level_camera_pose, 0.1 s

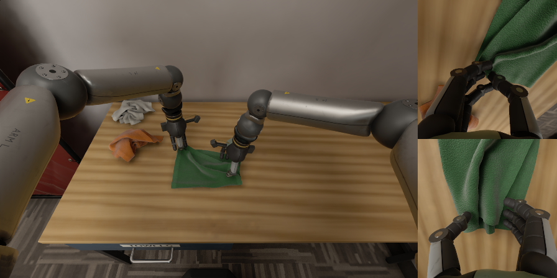R 76 615 402, -20 98 4, 0 -4 100, 59, tips 0 -39 145, 23 38 147, 0 38 147, -23 38 147. L -120 603 488, 3 100 -8, 29 -9 -95, 3, tips 0 9 145, 23 -1 145, 0 -12 149, -23 8 141. Base. Head 0 49. Camera 1444, 0 75 66, 100 0 0
R519654350480598504500496600059t500500500i500500500m500500500r500500500 L470651372503600492529491405003t500500500i500500500m500500500r500500500 B500500500 E500500

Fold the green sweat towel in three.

R521651350475597506500494600059t500499500 L470650372503600492529491405000t500478488i500508496m500519492 E500501
